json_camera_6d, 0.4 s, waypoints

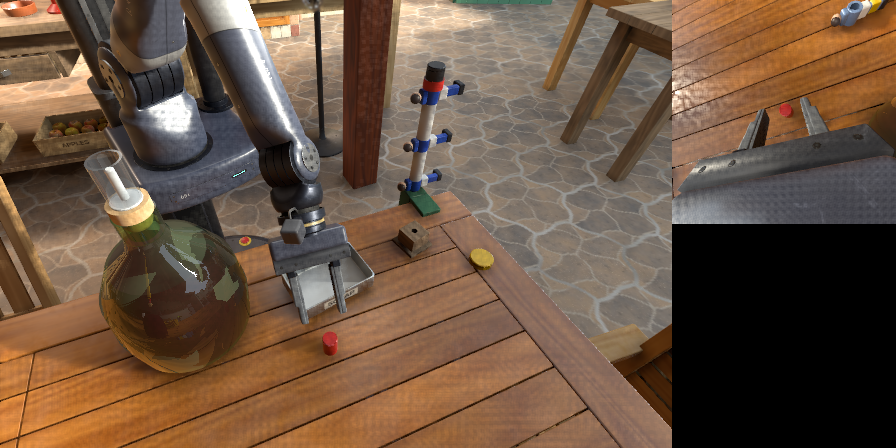R -21 129 551, 20 97 14, -95 23 -20, 48. Camera 588, -1 -69 -72
{"arm": {"position": [-0.021, 0.129, 0.551], "rotation": [0.230, 0.090, -0.969, -0.952, 0.227, -0.205], "gripper": 0.048}}

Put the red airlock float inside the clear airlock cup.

{"arm": {"position": [-0.007, 0.179, 0.575], "rotation": [0.240, 0.080, -0.968, -0.947, 0.240, -0.215], "gripper": 0.048}}
